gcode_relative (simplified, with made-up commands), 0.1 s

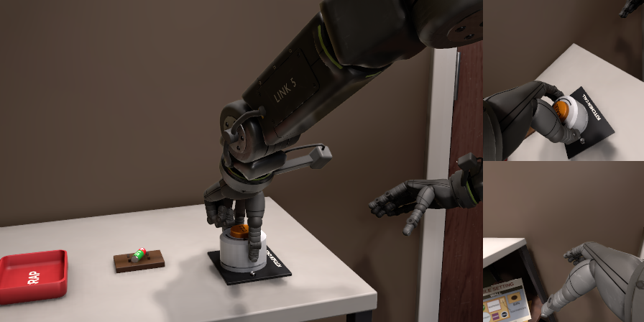R 382 -66 828, 60 53 -60, 73 -68 12, 81, tips 13 -10 103, 18 89 104, 3 90 105, -11 90 102, -24 88 86. L 502 276 891, -1 1 -100, -72 70 1, 55, tips 14 -7 104, 20 -74 106, 6 -75 105, -8 -34 51, -17 -33 46. Base. Camera 174 963 1207, 42 -87 -26, -90 -43 -2

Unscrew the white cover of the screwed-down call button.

T2 G91 G1 X0.2 Y-0.2 Z-0.5 A0.0 B-0.1 C7.3 S40.2
T2 M100 (ring) 0.1 0.1 -1.5
